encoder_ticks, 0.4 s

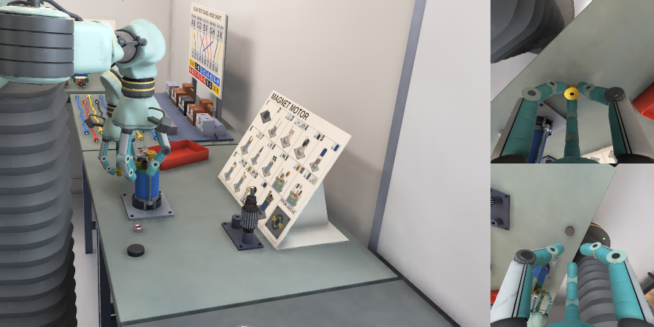R joints 100 59 -103 130 -120 100 38, 378 -268 1000, 0 0 -100, -100 -2 0, 30, tips 0 -23 147, 20 11 147, -19 11 146. L joints 64 35 -94 131 -154 110 153, 323 119 846, 0 0 -100, -3 100 0, 20, tips 0 18 146, 16 -9 146, -16 -9 146. Torso joints 415. Base. Camera 391 -1198 1378, 19 91 -36, 98 -18 8
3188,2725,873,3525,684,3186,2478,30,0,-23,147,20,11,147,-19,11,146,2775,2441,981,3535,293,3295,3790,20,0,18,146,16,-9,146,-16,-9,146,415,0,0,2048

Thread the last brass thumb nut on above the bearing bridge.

3188,2725,873,3526,684,3185,2478,30,0,-22,146,20,11,147,-19,11,146,2884,2339,1073,3489,405,3403,3814,5,0,12,143,8,-5,142,-9,-3,142,415,0,0,2048
